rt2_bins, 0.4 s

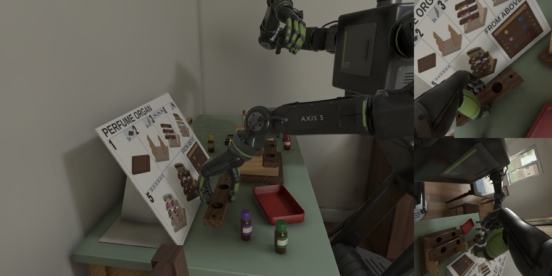R 289 -80 1163, 36 22 -91, -44 90 4, 52, tips 15 13 124, 21 81 126, 4 81 125, -13 81 121, -27 83 110. L 545 242 833, 0 0 -100, -94 35 0, 35, tips 16 -20 124, 21 -71 125, 4 -70 125, -13 -69 121, -28 -67 109. Base. Camera 594 846 1185, -4 -95 -31, -100 5 -4

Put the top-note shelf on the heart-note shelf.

0 128 128 128 128 128 128 114 128 128 128 128 128 128 128 128 128 128 128 128 128 128 128 127 125 135 128 128 119 200 128 128 128 128 128 128 128 128 128 128 128 128 128 128 128 128 128 128
